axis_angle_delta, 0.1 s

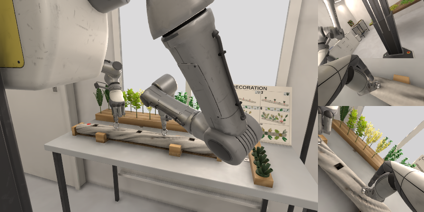R 555 -161 69, -1 -1 -100, 99 11 -1, 0, tips 17 38 134, 17 63 135, 7 47 80, -11 43 71. L 580 97 71, 0 2 -100, 77 64 1, 1, tips 16 -38 135, 17 -63 135, 7 -47 80, -11 -44 71. Base. Camera -234 -334 397, 93 24 -27, 24 -97 0

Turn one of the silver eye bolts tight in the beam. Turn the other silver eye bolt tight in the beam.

right position: -0.1 0.0 0.1; rotation: 0.02 0.00 1.00 27.5; gripper: 0.1; thumb: 0.0 -0.1 0.0; index: -0.1 0.1 0.0; middle: 0.0 0.0 -0.1; ring: 0.0 0.0 0.0
left position: 0.0 0.1 0.0; rotation: -0.02 0.00 1.00 28.0; gripper: 0.2; thumb: 0.0 0.0 0.0; index: 0.0 0.0 0.1; middle: 0.0 0.0 -0.1; ring: 0.0 0.0 0.0
base: 0.0 0.0 0.0
